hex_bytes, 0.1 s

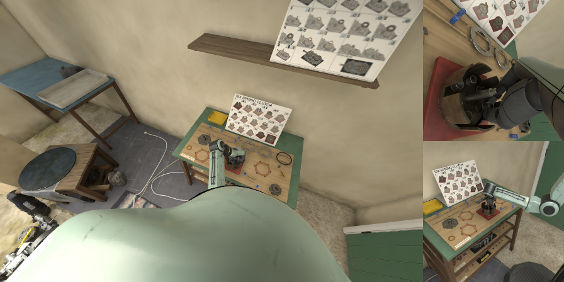R 178 852 438, 23 93 -30, 83 -3 55, 3, tips 19 40 149, 21 70 151, 8 53 79, -13 50 70. Base. Camera 926, 0 81 59, 100 0 0

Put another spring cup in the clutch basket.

81D802833800800800FFF800800800800800800800800800800800800800800800
